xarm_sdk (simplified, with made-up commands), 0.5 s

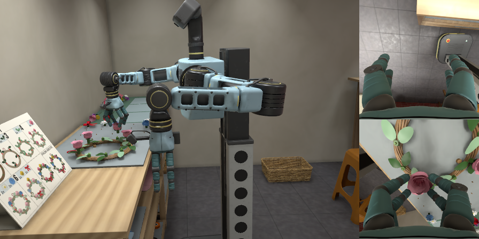R 432 -162 146, -4 -11 -99, 89 -46 1, 35, tips 18 -25 131, 19 26 131, -19 25 130, -19 -26 131. L 203 501 158, 0 0 -100, 0 -100 0, 112, tips 19 66 131, 19 -66 131, -19 -66 131, -19 66 131. Base. Camera 181 1267 513, -4 -97 -25, -100 5 -5
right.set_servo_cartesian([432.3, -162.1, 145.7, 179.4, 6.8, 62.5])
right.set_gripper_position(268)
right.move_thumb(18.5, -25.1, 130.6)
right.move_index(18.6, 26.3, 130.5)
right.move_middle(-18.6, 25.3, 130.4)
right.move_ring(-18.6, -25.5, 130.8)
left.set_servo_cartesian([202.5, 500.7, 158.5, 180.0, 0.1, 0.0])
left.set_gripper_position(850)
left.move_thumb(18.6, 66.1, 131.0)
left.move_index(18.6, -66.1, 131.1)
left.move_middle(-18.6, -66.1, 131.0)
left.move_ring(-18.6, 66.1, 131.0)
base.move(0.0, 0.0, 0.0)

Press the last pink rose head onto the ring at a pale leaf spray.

right.set_servo_cartesian([411.7, -83.1, 130.1, 179.9, 6.8, 97.3])
right.set_gripper_position(157)
right.move_thumb(18.4, -23.2, 130.2)
right.move_index(18.6, 22.9, 129.9)
right.move_middle(-18.6, 23.7, 130.5)
right.move_ring(-18.6, -22.3, 130.2)
left.set_servo_cartesian([202.5, 501.0, 158.4, 180.0, 0.1, 0.0])
base.move(0.0, -0.1, 0.0)
